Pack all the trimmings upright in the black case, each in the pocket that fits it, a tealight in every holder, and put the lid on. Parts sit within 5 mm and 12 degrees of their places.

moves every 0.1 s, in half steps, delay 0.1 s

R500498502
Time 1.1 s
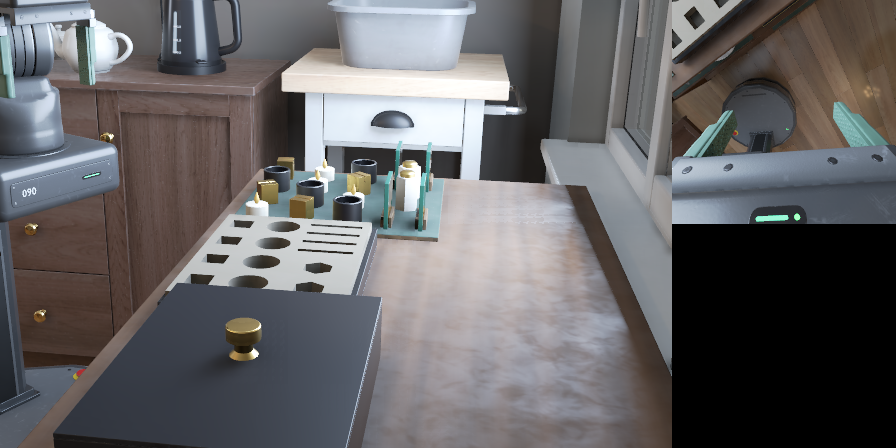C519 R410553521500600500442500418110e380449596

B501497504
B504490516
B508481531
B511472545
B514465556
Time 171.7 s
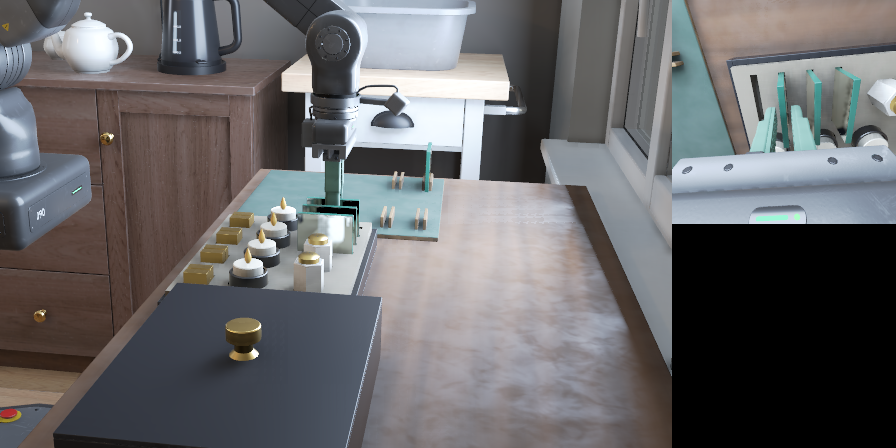C519 R499598547500600500486500401016e438475574

R518446542500482500500
R526456560500472502500
R531472567500466500500
R533486571500462500500
R533492571500462500500
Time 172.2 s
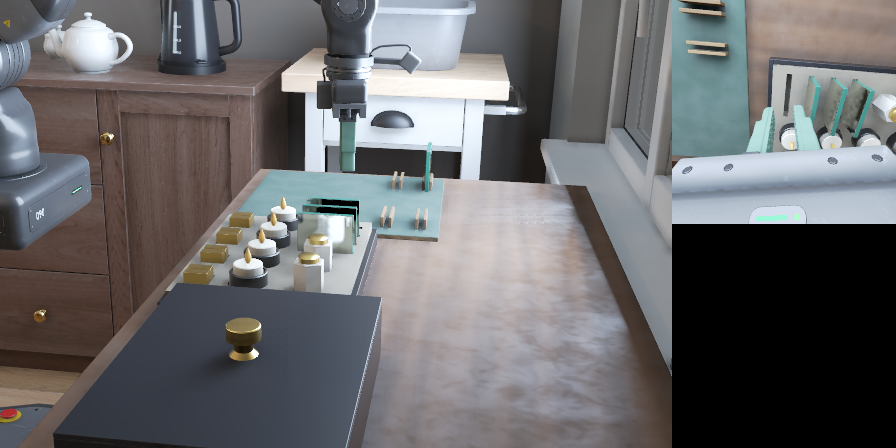C519 R505586559500600500506500400021e435471581

R533496569500462500500
R531498569500462500500
R531500571502462500500
R533500571502462500500
R533502569500464500500
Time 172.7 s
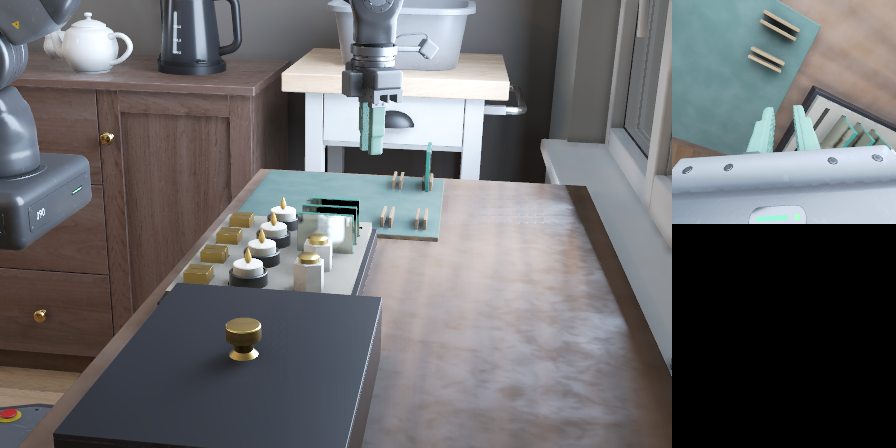C519 R514586579500600500542500409021e439474591

R531504569500464498500
R531504571500462498500
R531504571500462500500
R533504569502462500500
R533506567502462500500
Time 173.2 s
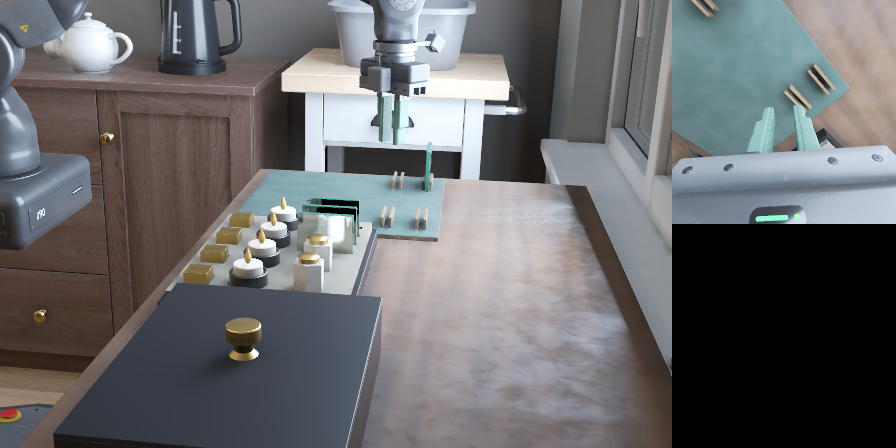C519 R524587599500600499571500430021e444481601

R531506569500464500500
R531506571500464500500
R533508569500462498500
R533510567502462498500
R531510569502462500500
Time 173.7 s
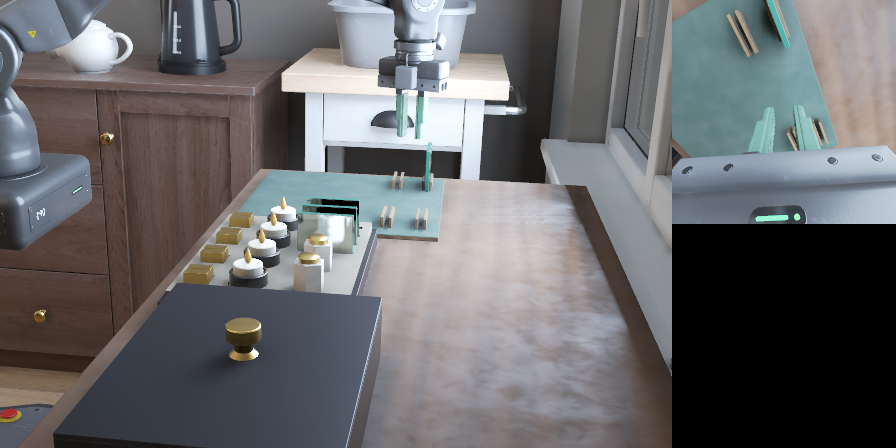C519 R533589618500600499591500459021e449491611

R531510567500464500500
R530514565500474500500
R528516558502486500500
R518518540
R508516521500498498500
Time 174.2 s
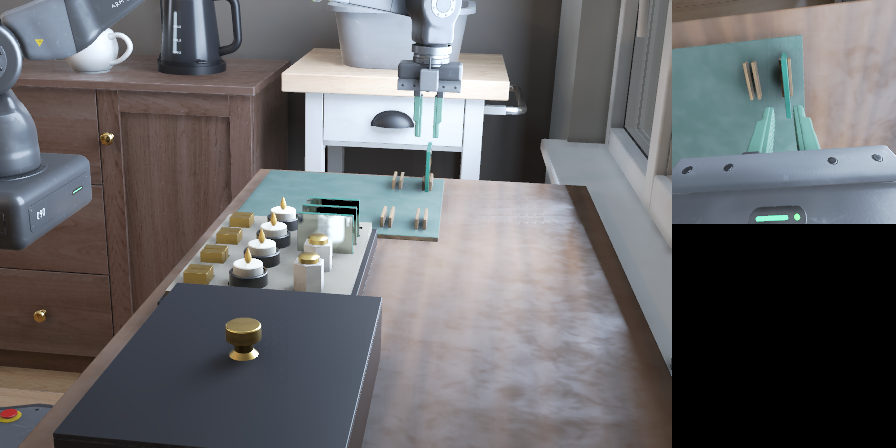C519 R542593637499600500599501486021e455506621

R503508510
hold
hold
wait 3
R498496496
hold
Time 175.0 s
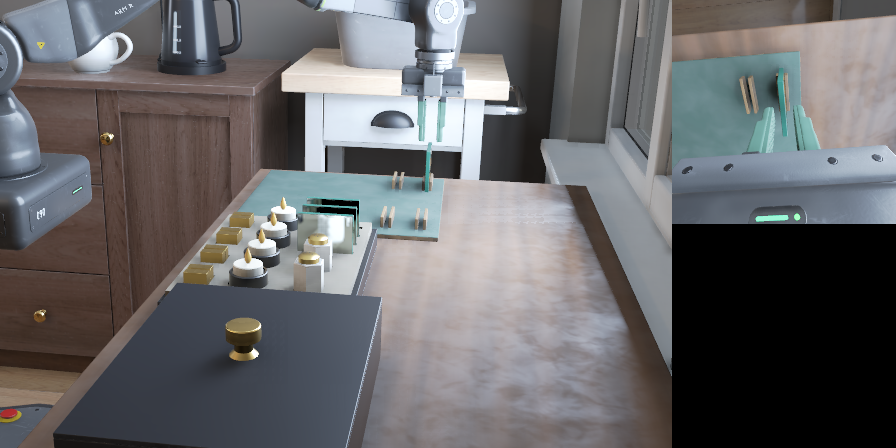C519 R543596640500600500599500487021e456510623

hold
hold
R496518496
R496538496
R496544498
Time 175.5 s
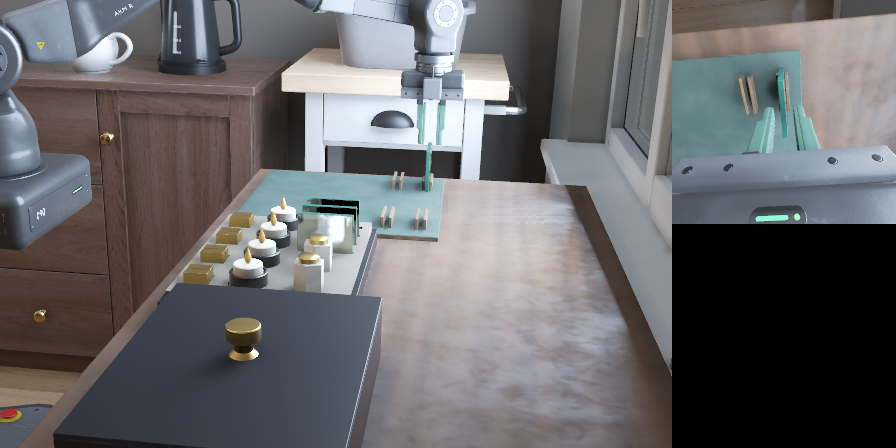C519 R543598640500600500599500487021e456510623

R498536498
R498520498
hold
hold
R498498500500500500486
hold
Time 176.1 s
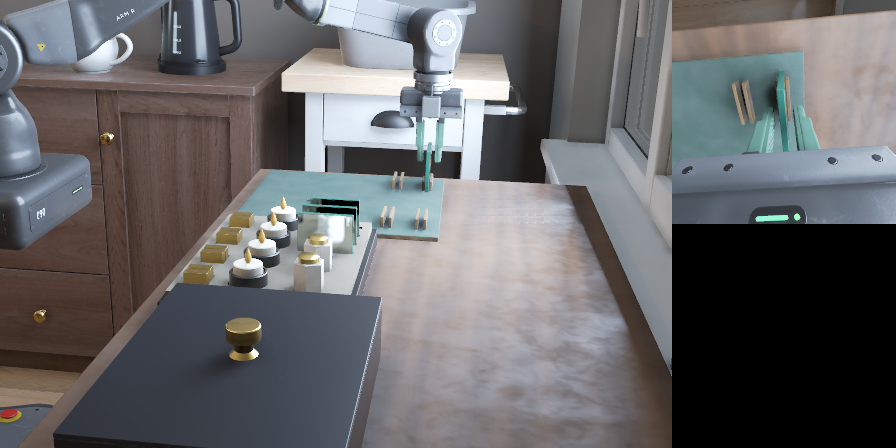C519 R543605640500600500599500487021e457514623

hold
hold
hold
R498496498500500500497
hold
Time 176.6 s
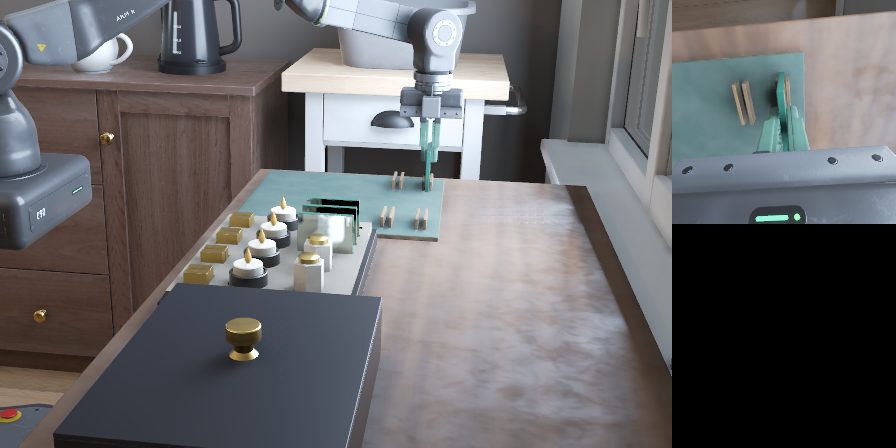C519 R543605640500600499599500487007e457514623

hold
R498476498
R496456496502502500500
R491444485502506500500
R483444469500514500500
R475452454500524500500
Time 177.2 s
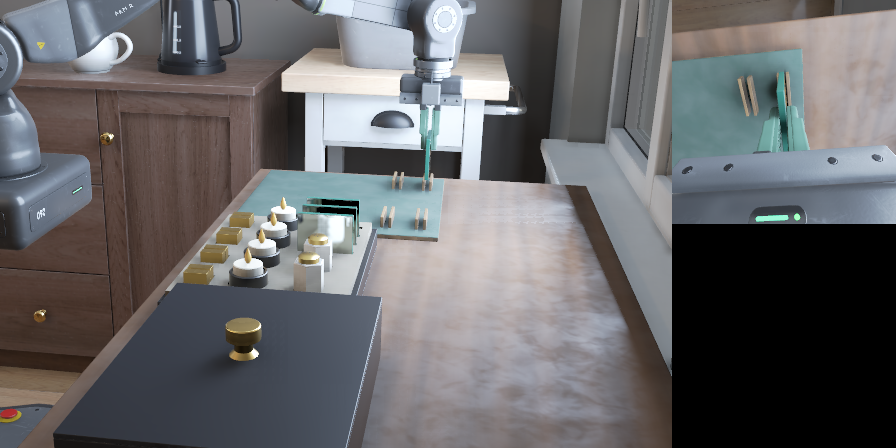C519 R542598639500600500599500485007e456509622

R470464443500532500500
R468474439500534500500
R466480439500534500500
R468486439500536500500
R468488439500536500500
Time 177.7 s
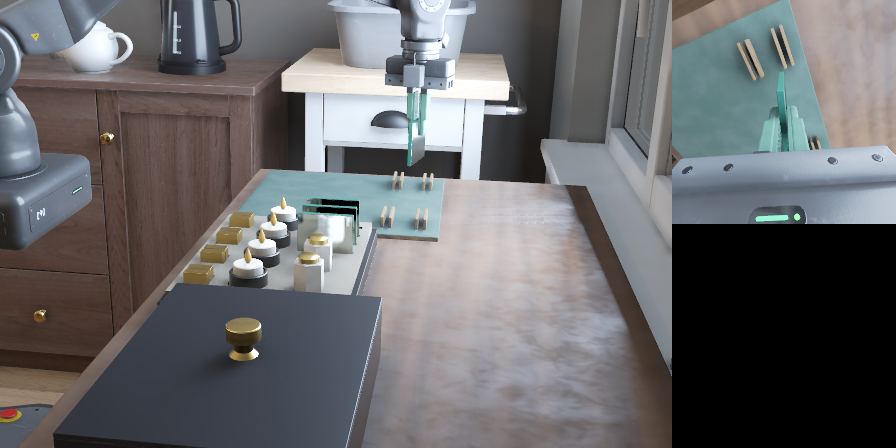C519 R535589624500600500590500457007e450493614

R468490439500536500500
R466492439500536500500
R466494439500534500500
R468494439500534500500
R468496439500536500500
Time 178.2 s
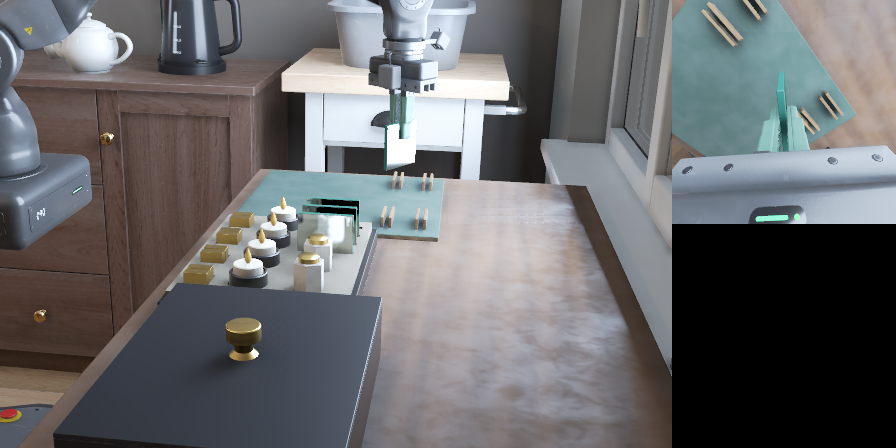C519 R526587607500600500571500429007e445483605

R468496439500536500500
R466496439498534502500
R466498439498534502500
R468498439500536500500
R468500439500536500500
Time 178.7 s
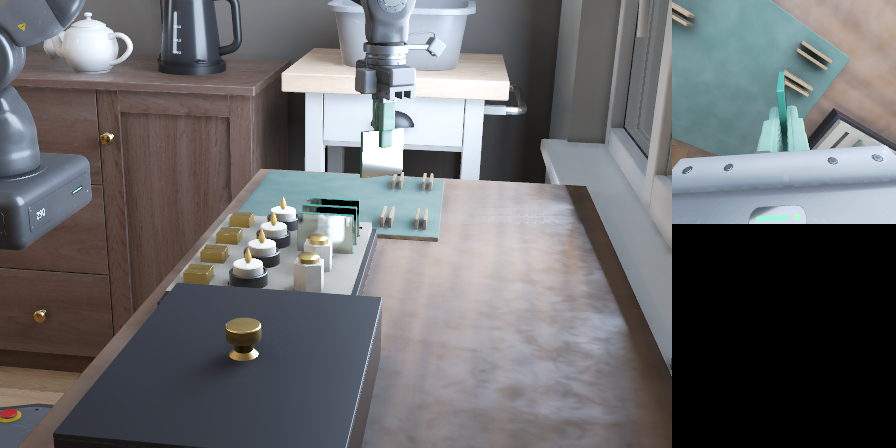C519 R518587591500600500543500410007e441477597

R468500441500536500500
R468502441500534500500
R468502439500534500500
R466504439500536500500
R466506439500536500500
